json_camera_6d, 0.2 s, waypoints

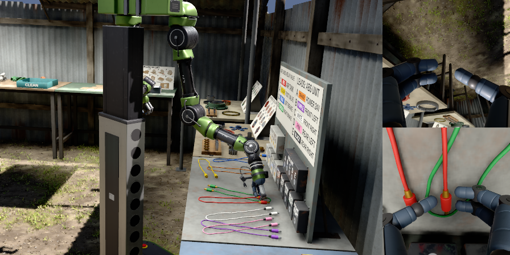R 322 334 1897, 12 96 26, -14 -25 96, 24, tips 0 -21 129, 12 20 131, -12 20 130. L -309 -91 2731, 11 89 44, -82 -17 55, 24, tips 0 21 130, 12 -20 131, -12 -20 131. Base. Camera 766, 5 -97 -24
{"right": {"position": [0.322, 0.334, 1.897], "rotation": [-0.983, 0.152, -0.105, -0.140, -0.246, 0.959], "gripper": 0.024, "thumb": [0.000, -0.021, 0.129], "index": [0.012, 0.020, 0.131], "middle": [-0.012, 0.020, 0.130]}, "left": {"position": [-0.309, -0.091, 2.731], "rotation": [-0.569, 0.416, -0.710, -0.816, -0.175, 0.551], "gripper": 0.024, "thumb": [0.000, 0.021, 0.130], "index": [0.012, -0.020, 0.131], "middle": [-0.012, -0.020, 0.131]}, "base": [0.000, 0.000, 0.000]}

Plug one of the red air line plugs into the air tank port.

{"right": {"position": [0.322, 0.334, 1.897], "rotation": [-0.984, 0.149, -0.100, -0.135, -0.247, 0.960], "gripper": 0.025, "thumb": [0.000, -0.022, 0.130], "index": [0.012, 0.020, 0.130], "middle": [-0.012, 0.021, 0.131]}, "left": {"position": [-0.309, -0.091, 2.731], "rotation": [-0.568, 0.416, -0.710, -0.816, -0.173, 0.552], "gripper": 0.023, "thumb": [0.000, 0.021, 0.130], "index": [0.012, -0.020, 0.131], "middle": [-0.012, -0.020, 0.131]}, "base": [0.000, 0.000, 0.000]}
